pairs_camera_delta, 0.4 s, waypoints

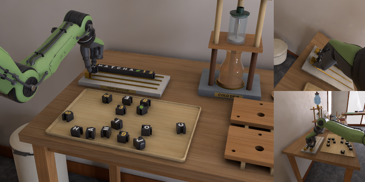R -160 -86 1255, 0 87 49, 29 -47 83, 9, tips 15 31 124, 15 64 125, 7 45 63, -11 43 55. Base. Camera 596, 0 -87 -49

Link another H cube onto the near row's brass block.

position x=+0 y=+8 z=+4 rotation rx=-0.1 ry=+0.1 rz=-0.1 grip=-9 thumb thumb_x=+1 thumb_y=+14 thumb_z=-4 index index_x=+2 index_y=-14 index_z=-4 middle middle_x=+0 middle_y=+0 middle_z=+0 ring ring_x=+0 ring_y=+0 ring_z=+0 | base forward=+0 left=+0 turn_left=+0.0
